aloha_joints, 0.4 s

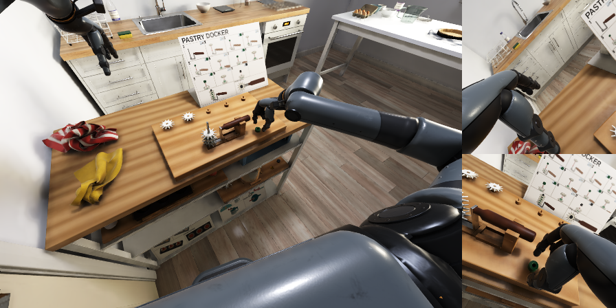R joints 18 82 -27 122 64 -51 43, 556 -285 78, -4 18 -98, 99 12 -1, 19, tips 17 21 123, 26 71 125, 6 44 75, -13 40 67. L joints 95 46 -71 43 -97 68 -162, 770 174 280, 0 0 -100, -100 0 0, 96, tips 17 13 122, 29 -106 123, 6 -107 125, -18 -107 121. Torso joints 655. Camera 121 -23 523, 58 -19 -79, -31 -95 0
[1.657, 0.807, -1.238, 0.746, -1.692, 1.184, -2.828, 1.00, 0.017, 0.013, 0.122, 0.029, -0.106, 0.123, 0.006, -0.107, 0.125, -0.018, -0.107, 0.121, 0.322, 1.428, -0.466, 2.125, 1.118, -0.896, 0.754, 0.20, 0.017, 0.021, 0.123, 0.026, 0.071, 0.125, 0.006, 0.044, 0.075, -0.013, 0.040, 0.067, 0.655]

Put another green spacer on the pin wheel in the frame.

[1.657, 0.810, -1.238, 0.751, -1.692, 1.185, -2.826, 1.00, 0.017, 0.013, 0.122, 0.029, -0.106, 0.124, 0.006, -0.107, 0.125, -0.018, -0.107, 0.121, 0.347, 1.347, -0.529, 2.043, 1.062, -0.877, 0.718, 0.18, 0.017, 0.024, 0.123, 0.026, 0.068, 0.125, 0.006, 0.045, 0.075, -0.013, 0.040, 0.067, 0.655]
